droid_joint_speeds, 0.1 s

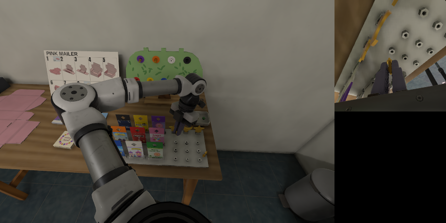R joints -45 103 95 112 75 98 160, 649 -31 839, -20 23 -95, -71 -71 -2, 8. Torso joints 546. Base. Camera 252 2 1341, 72 2 -69, 3 -100 0

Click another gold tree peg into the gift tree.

[-0.24, 0.12, -0.35, 0.19, 0.23, -0.34, -0.28, 1.00, 0.000, 0.000, 0.000, 0.00]
